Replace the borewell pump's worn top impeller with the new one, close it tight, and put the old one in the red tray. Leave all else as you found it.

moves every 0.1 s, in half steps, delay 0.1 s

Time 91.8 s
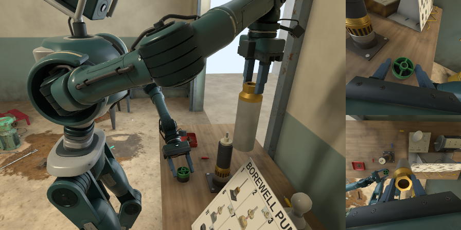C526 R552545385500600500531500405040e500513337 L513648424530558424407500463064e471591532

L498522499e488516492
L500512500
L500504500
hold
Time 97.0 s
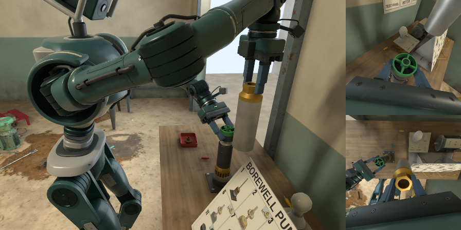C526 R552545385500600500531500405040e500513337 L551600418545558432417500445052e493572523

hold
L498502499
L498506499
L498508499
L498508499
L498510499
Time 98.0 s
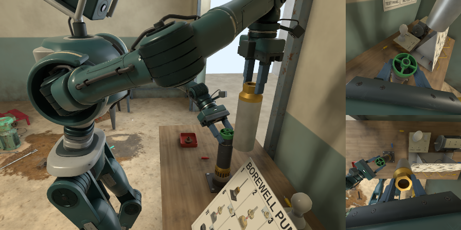C526 R552545385500600500531500405040e500513337 L551603418545558432417500445052e492574523

L498510499
L498510499
L497508501
L497508501
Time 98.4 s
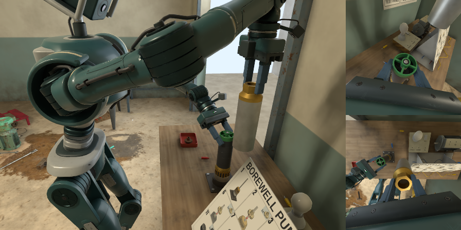C526 R552545385500600500531500405040e500513337 L551605418545558432417500445052e492575522

hold
hold
L500500500500500500500
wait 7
L500500500500500500520
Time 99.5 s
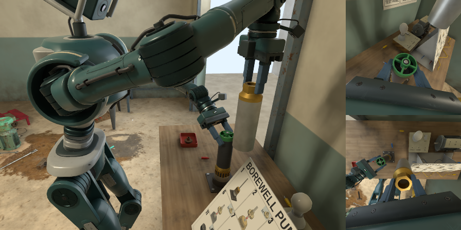C526 R552545385500600500531500405040e500513337 L551605418545557432417500445052e492575522

hold
L498498499
hold
L497498503
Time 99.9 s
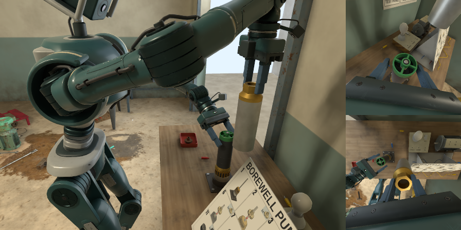C526 R552545385500600500531500405040e500513337 L551605417545558432417500445072e492575522

L492502510
R499494504 L487504519
R498494512 L476498532
R496496524 L470490544
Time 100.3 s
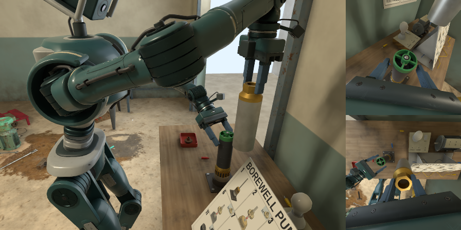C526 R552545385500600500531500405040e500513337 L549606420545558432417500445072e490575524

R495498545 L462486553
R495502564 L457486557500498500500
R494504583 L450488565499496497500
R494508589 L446488570497494497500
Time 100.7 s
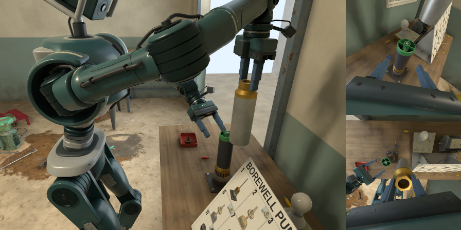C526 R551546396500600500531500405040e502513342 L541603432546557432417500444072e483574535

R494508585 L450488563e441480560
R494508570 L459490551498496499500e452476547
R497506545 L472492532
R497502527 L483496519498498499500
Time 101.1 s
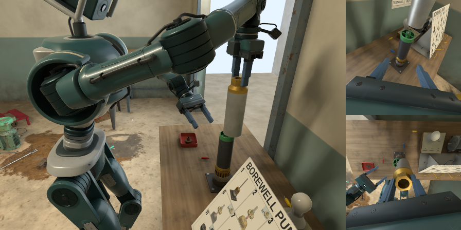C526 R551549412500600500531500405040e507513353 L532601444549555433419500441072e471571547

R498498512 L493498508
hold
hold
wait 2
R497494509
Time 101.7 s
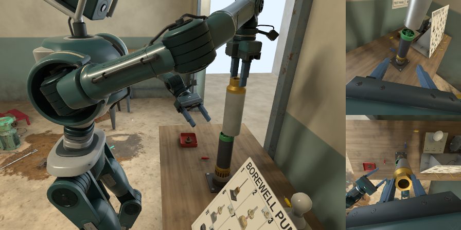C526 R551550415500600500531500405040e507513356 L530601446550555433420500440072e468570550

R493496519498500499500
R491500526
R492506523 L497498501
R495510513
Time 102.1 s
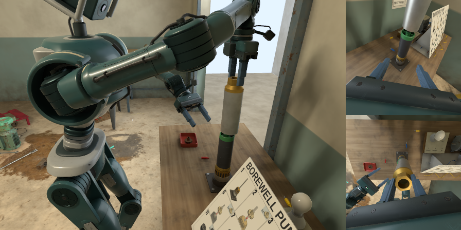C526 R550551419500600499531499405040e508514359 L530601446550555433420500440072e468570550

R499512504
hold
R498498499 L500500500
R498494499
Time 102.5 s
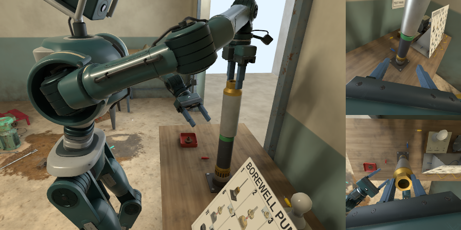C526 R550554420500600499531499405040e509515359 L530600446550555433420500440072e468570550

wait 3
R498496499
R498500499
R500504500
R499506502
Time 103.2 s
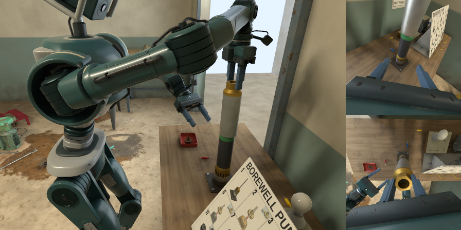C526 R550554419500600499531499405040e509515359 L530600446550555433420500440072e468570550

R497504501
R498504499
R498502499
hold
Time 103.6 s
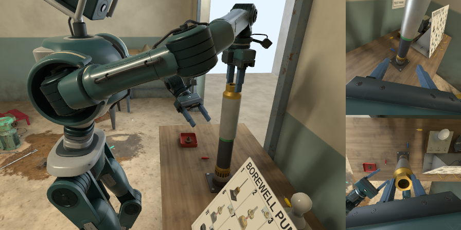C526 R550557420500600499531499405040e509516358 L530601446550555433420500440072e468570550

hold
R500494500
hold
R500500500e496494499
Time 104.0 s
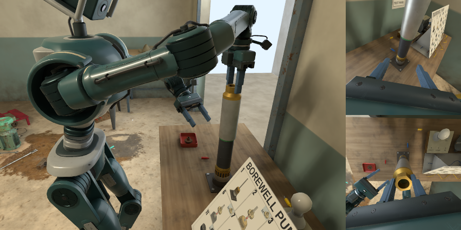C526 R550557420500600499531499405040e509516358 L530600446550555433420500440072e468570550

R498510499499500497500
R498526499
R500544500
R500556500
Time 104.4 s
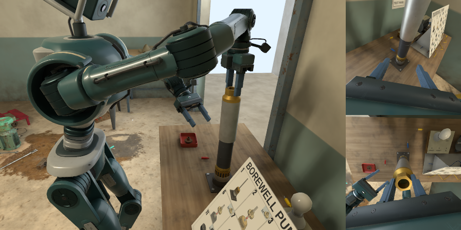C526 R549561420501600499531499405040e509517358 L530600446550555433420500440072e468570550

R501558498
R500558500
R500556500
R498554499
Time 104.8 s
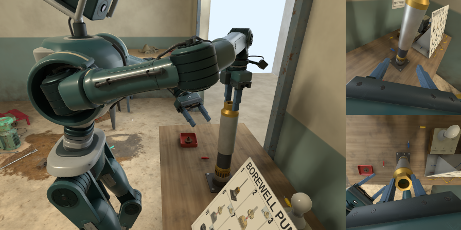C526 R550574420501600499531499405040e511523356 L530600446550555433420500440072e468570550

R500544500
R500534500
R500522500
R498516499
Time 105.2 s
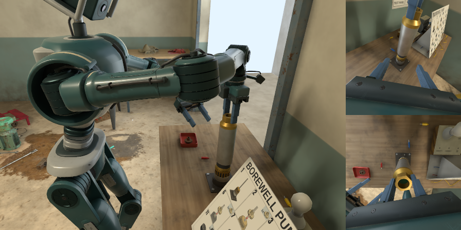C526 R550586420501600499531499405040e512529355 L530600446550555433420500440072e468570550

R498514499
R498512499
R500510500
R500506500
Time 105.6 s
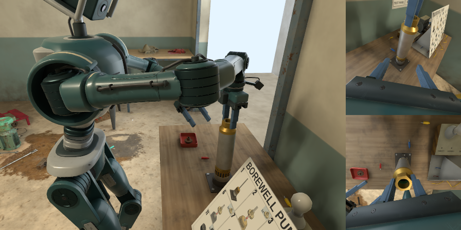C526 R550590420501600499531499405040e512531355 L530601446550555433420500440072e468570550

R498502499
hold
hold
R498502499500526500500e499492502
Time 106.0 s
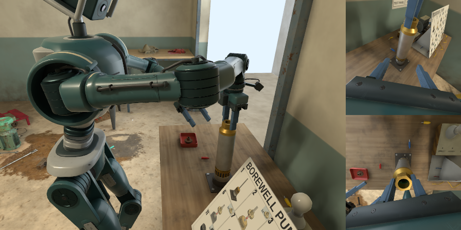C526 R550591420501600499531499405040e512531355 L530600446550555433420500440072e468570550

R498502499500558500500
R498502499500586500500
R497502501500602500500
R499502502501612498500
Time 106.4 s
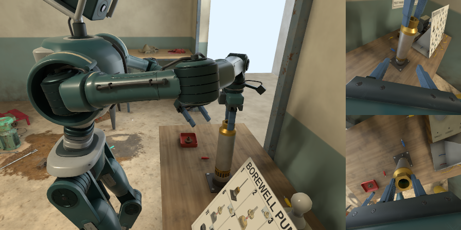C526 R550591420501600499485500401040e512530355 L530601446550555433420500440072e468570550

R499502502499614497500
R499502502501616498500e499486504
R499502504501614498500
R499502504501614498500
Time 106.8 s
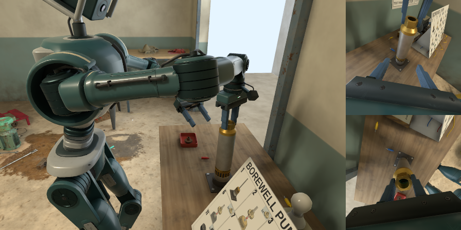C526 R550591419501600499417500444040e512528355 L530600446550555433420500440072e468570550

R501502504501614498500
R501502504501614498500
R502502505501614498500
R502502505501614498500e498486506
